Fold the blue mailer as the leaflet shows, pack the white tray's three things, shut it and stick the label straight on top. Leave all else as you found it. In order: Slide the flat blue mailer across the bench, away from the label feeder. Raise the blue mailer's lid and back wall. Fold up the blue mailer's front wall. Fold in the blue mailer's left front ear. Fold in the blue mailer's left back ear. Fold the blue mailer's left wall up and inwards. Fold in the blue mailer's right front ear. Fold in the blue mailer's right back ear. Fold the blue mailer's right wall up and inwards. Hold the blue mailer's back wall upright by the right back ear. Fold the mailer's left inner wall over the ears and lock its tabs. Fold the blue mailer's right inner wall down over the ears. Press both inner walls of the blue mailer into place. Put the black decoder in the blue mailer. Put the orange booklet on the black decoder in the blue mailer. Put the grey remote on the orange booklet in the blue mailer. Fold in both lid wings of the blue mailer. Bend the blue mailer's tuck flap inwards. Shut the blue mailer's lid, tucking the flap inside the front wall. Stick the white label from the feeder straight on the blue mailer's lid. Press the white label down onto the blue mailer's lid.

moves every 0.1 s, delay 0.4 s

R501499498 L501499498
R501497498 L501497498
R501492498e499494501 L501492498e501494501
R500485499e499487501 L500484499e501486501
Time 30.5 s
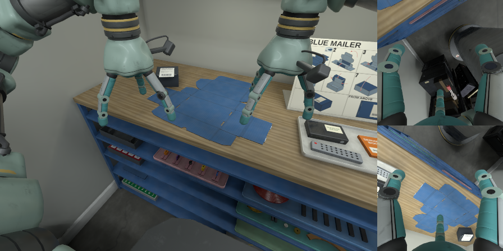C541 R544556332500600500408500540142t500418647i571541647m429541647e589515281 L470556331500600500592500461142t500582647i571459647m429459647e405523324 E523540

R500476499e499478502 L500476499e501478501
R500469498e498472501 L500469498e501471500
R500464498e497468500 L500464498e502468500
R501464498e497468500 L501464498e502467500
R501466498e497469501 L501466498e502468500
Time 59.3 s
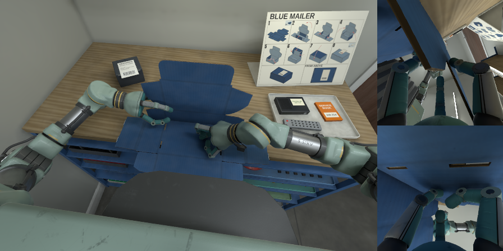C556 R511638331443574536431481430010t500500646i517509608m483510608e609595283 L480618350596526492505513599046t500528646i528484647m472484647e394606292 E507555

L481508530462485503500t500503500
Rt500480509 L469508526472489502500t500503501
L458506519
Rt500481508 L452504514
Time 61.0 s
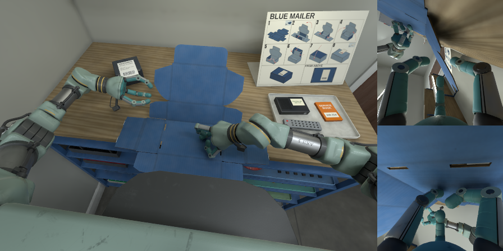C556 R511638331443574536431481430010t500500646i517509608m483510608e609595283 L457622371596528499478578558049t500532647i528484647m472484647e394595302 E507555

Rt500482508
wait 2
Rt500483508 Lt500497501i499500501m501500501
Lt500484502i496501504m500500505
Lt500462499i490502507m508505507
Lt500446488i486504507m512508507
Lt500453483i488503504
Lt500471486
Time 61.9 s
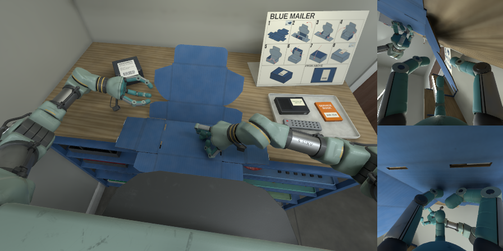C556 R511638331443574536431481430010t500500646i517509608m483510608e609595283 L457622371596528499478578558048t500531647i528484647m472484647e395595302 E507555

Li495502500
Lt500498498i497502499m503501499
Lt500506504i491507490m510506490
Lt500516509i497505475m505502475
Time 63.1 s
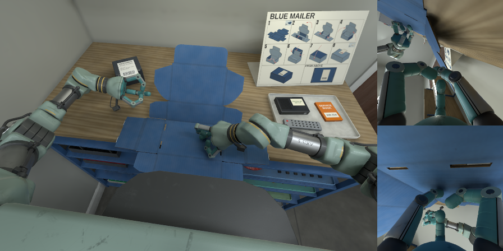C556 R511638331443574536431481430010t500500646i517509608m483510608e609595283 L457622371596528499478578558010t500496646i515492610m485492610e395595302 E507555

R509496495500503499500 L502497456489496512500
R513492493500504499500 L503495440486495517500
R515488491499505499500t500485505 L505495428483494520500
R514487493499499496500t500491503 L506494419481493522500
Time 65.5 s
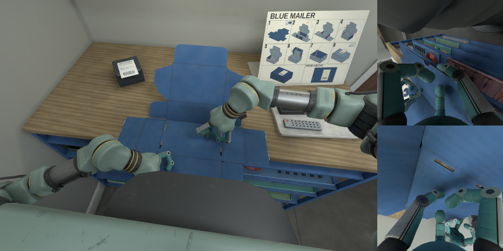C556 R516638334462592500489495401012t500503645i517509608m483510608e600572302 L487641296571570496436563456011t500502648i516490608m484491608e384612268 E507555

L507473536504505503500
Rt500494503 L507480539504505504500t500492496
L507488542503505504500t500492496
Rt500493504 L507496542503505504500t500492496
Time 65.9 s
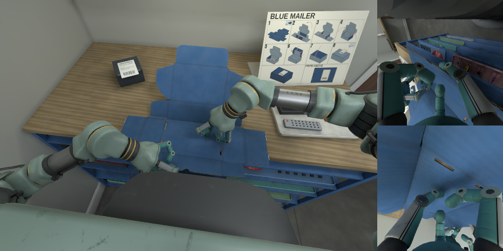C556 R516638334462592500489496401011t500502646i517509608m483510608e601572302 L488630301573569495435565461013t500505649i516490608m484491608e385609277 E507555

L507504542503505504500t500493496
Rt500493504 L506506534503505504500
Lt500495497
Rt500492504 L502502512
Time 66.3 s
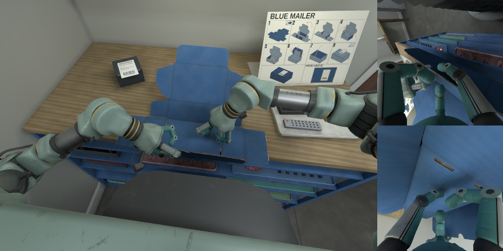C556 R516638334462592500489496401011t500501646i517509608m483510608e601572302 L489625313569572493431564466010t500501647i516490608m484491608e390606288 E507555

Lt500499500
L499496496500499499500t500501500
L498492485499497498500t500502501
Rt500492504 L496489474499496497500t500502501
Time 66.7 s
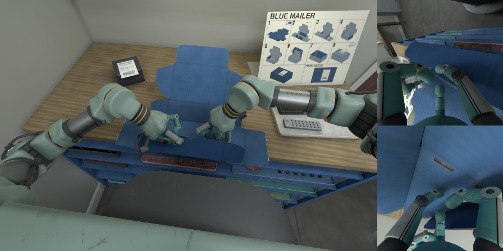C556 R516638334462592500489496401011t500501646i517509608m483510608e600572302 L491627322567574491427562471012t500496644i516490608m484491608e394604294 E507555

L495489467498496497500t500503502
Rt500491505 L495489464498496497500t500504502
L496488464498496496500t500504502
L497483468t500503502
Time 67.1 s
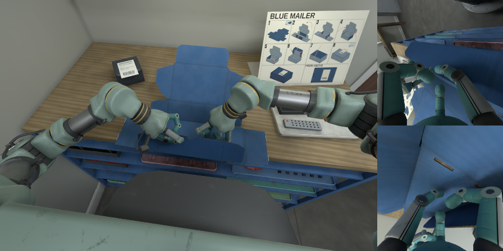C556 R516638334461592500489495401010t500501646i517509608m483510608e600572302 L491626320567573492428563470012t500496644i516490608m484491608e392604292 E507555

L497476474499498498500
L498476482499499499500
hold
Rt500491505 Lt500499499
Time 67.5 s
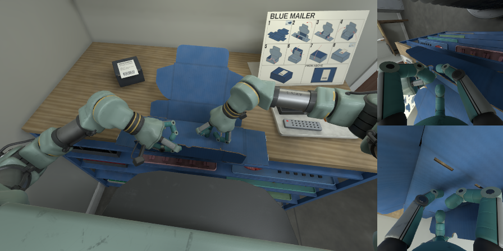C556 R516638334461592500489495401010t500501646i517509608m483510608e600571302 L489623310570571494432565466010t500500646i516490608m484491608e388606285 E507555

L501496497
hold
Rt500490505
hold
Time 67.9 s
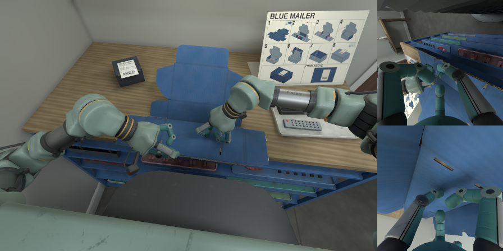C556 R516638334461592500489495401010t500501646i517509608m483510608e600571302 L488617305571570494433565464010t500501647i516490608m484491608e387604286 E507555

hold
L474503502504505502500e474481487
Rt500489505 L446506505509510504500
L422509507513514505500
L413510507514516505500
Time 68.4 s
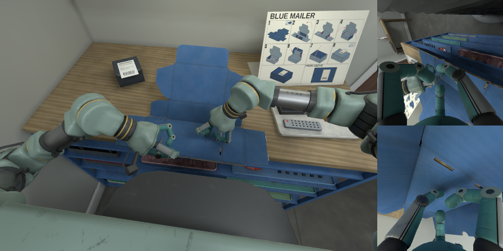C556 R516638334462592500489495401010t500501647i517509608m483510608e600571302 L488616304571570494433565464010t500500646i516490608m484491608e387604286 E507555

L411511507515516506500
L417513508514516506500
L447526507512514505500
L481537506510511504500
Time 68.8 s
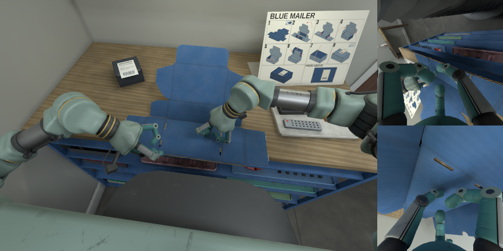C556 R516638333462592500489495401010t500500647i517509608m483510608e601571302 L469619306568573493427565480010t500500646i516490608m484491608e371591275 E507555

L511531508506507503500
L525514514505504503500
L525497523505503505500
L521488529506504508500
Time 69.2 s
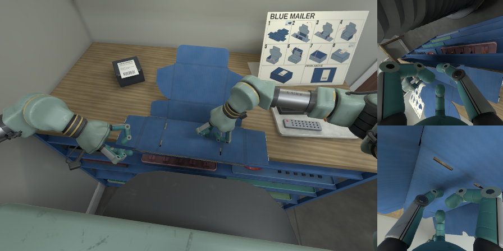C556 R516638334462592500489495401010t500500647i517509608m483510608e601572303 L450626309563578493422563500010t500500646i516490608m484491608e361577265 E507555

Rt500489505 L519486533507504510500
L521486534507505509500
L527487529501505505500
L533489522495504500500t500499500
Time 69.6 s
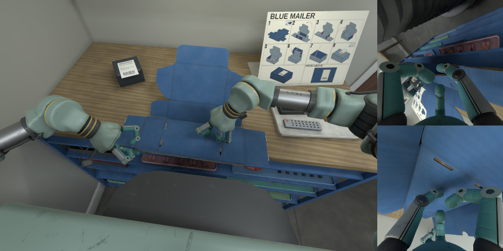C556 R516638334462592500489495401010t500500646i517509608m483510608e601572302 L456629314559581495420559507009t500500646i516490608m484491608e367586273 E507555

L537490510489504498500
L539492499488504498500
L538495488489504501500t500498499
L536498479492503505500t500497499
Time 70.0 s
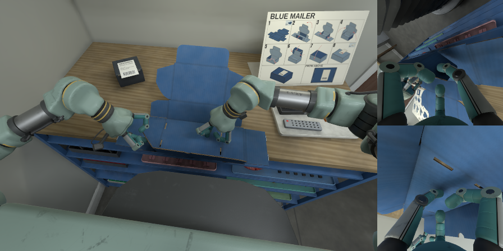C556 R516638334462592500489495401010t500500646i517509608m483510608e601572302 L463626324553584494417554513010t500501647i516490608m484491608e376589286 E507555

L532503472495502509500
L527506469498502510500t500498499
L518506476499501508500
hold
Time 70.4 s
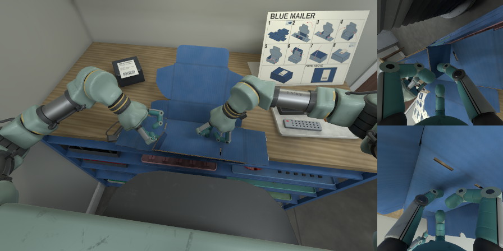C556 R516638333462592500489495401010t500500646i517509608m483510608e601571302 L473624323554583483417556510010t500501647i516490608m484491608e384592294 E507555

L505501493
L501498498500500501500
L495485507
L487469517501501499500t500501500
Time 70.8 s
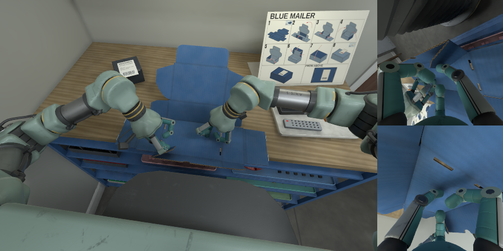C556 R516638333461592500489495401010t500500646i517509608m483510608e600572302 L480626314545587480413548510010t500499646i516490608m484491608e392595300 E507555

L475452527507506492500
L465444533514513484500
L456457542521522479500
L451477552525529478500
